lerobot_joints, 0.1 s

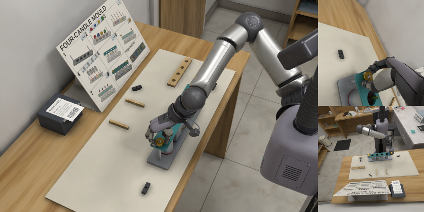R joints 125 27 64 120 -105 -51 73, 440 63 120, 0 0 -100, 88 47 0, 21, tips 12 22 105, 20 55 105, 6 56 105, -9 36 47. Torso joints 683. Base. Camera 123 739 1063, 30 -63 -72, -90 -43 0
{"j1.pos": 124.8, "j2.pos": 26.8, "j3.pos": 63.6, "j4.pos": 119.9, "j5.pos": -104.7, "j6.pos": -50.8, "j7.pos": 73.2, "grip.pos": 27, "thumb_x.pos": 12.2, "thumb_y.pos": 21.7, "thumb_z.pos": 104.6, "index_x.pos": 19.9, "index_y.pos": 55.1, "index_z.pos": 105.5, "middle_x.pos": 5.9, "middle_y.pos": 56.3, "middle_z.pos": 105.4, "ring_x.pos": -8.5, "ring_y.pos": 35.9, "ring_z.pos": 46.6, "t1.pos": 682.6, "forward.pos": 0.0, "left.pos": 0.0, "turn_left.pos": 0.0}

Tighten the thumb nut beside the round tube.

{"j1.pos": 124.6, "j2.pos": 27.3, "j3.pos": 63.6, "j4.pos": 119.7, "j5.pos": -104.1, "j6.pos": -49.6, "j7.pos": 70.5, "grip.pos": 8, "thumb_x.pos": 16.2, "thumb_y.pos": 38.7, "thumb_z.pos": 99.1, "index_x.pos": 18.4, "index_y.pos": 46.6, "index_z.pos": 103.0, "middle_x.pos": 4.9, "middle_y.pos": 47.8, "middle_z.pos": 102.4, "ring_x.pos": -8.5, "ring_y.pos": 35.9, "ring_z.pos": 46.6, "t1.pos": 682.6, "forward.pos": 0.0, "left.pos": 0.0, "turn_left.pos": 0.0}
